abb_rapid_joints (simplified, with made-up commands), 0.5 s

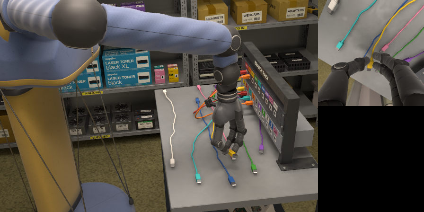R joints 103 44 -118 98 -70 4 87, 798 -335 78, 4 -2 -100, 57 82 1, 6, tips 0 -14 175, 15 13 177, -15 15 178. Torso joints 779. Base. Camera 882 -1335 802, -26 83 -49, 96 25 -7
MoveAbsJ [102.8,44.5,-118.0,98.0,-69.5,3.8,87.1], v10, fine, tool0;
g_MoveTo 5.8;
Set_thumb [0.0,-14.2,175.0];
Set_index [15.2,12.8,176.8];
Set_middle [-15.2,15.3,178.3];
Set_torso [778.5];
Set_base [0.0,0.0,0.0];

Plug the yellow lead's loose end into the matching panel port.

MoveAbsJ [104.6,49.9,-118.1,114.9,-69.7,-0.6,88.3], v300, fine, tool0;
g_MoveTo 0.0;
Set_thumb [0.0,-4.7,171.2];
Set_index [15.2,7.4,174.5];
Set_middle [-15.2,5.7,174.1];
Set_base [0.0,0.1,0.0];
